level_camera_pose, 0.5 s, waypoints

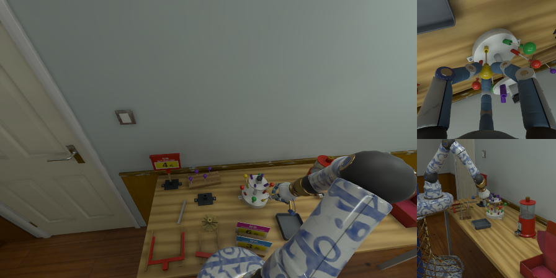R 345 708 451, -24 90 37, -74 -41 53, 18, tips 0 -17 145, 14 8 145, -16 9 145. Base. Camera 845, 0 59 80, 100 0 0
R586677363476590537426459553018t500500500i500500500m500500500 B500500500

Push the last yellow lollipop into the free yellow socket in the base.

R586679363477591536426460554003t500514493i484490490m517491490
